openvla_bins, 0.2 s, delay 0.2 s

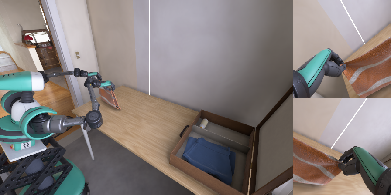R -314 -69 1241, 32 62 71, 72 -65 25, 0, tips 18 44 122, 22 61 127, 3 58 126, -13 51 122, -27 52 109. L -472 -165 1408, 39 66 64, -69 67 -27, 0, tips 20 -48 121, 16 -62 126, 4 -53 124, -12 -51 122, -28 -53 110. Base. Camera 785, -1 -86 -50

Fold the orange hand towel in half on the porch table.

120 138 126 128 127 130 0 128 128 128 128 128 128 128 128 128 128 128 128 128 128 128 120 138 126 126 127 129 0 128 128 128 128 128 128 128 128 128 128 128 128 128 128 128 128 128 128
